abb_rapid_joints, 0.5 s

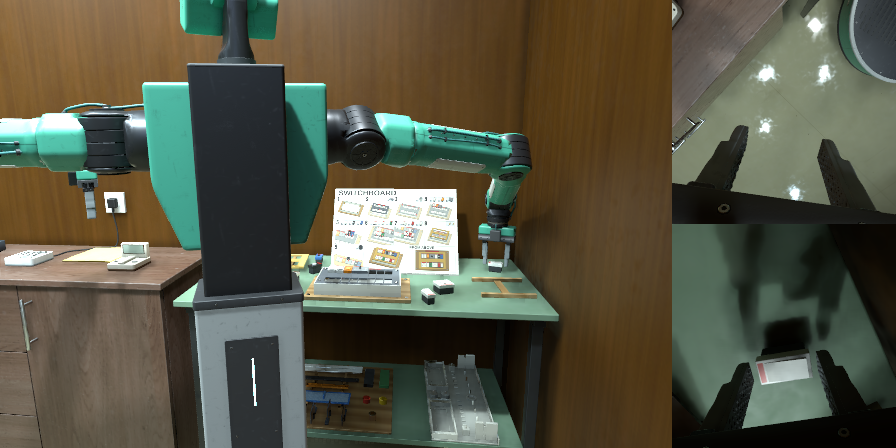R joints 34 82 -59 60 97 -66 14, 418 -805 34, 0 1 -100, -64 -77 0, 56. L joints 91 82 -88 123 92 -92 -33, 440 412 257, 0 0 -100, -96 -27 0, 62. Torso joints 670. Base. Camera -902 -2 459, 96 -19 -20, -20 -98 -2
T_ROB_R: MoveAbsJ [34.4,82.0,-59.2,60.1,97.0,-65.6,14.2], vmax, fine, tool0;
T_ROB_R: g_MoveTo 55.9;
T_ROB_L: MoveAbsJ [91.0,81.6,-88.4,123.2,91.5,-92.3,-32.6], vmax, fine, tool0;
T_ROB_L: g_MoveTo 61.9;
Set_torso [670.3];
Set_base [0.0,0.0,0.0];

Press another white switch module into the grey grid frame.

T_ROB_R: MoveAbsJ [35.0,83.4,-58.6,61.6,97.0,-67.1,15.1], vmax, fine, tool0;
T_ROB_R: g_MoveTo 27.9;
T_ROB_L: MoveAbsJ [91.0,81.6,-88.4,123.3,91.5,-92.3,-32.6], vmax, fine, tool0;
Set_base [-0.1,-0.2,0.0];
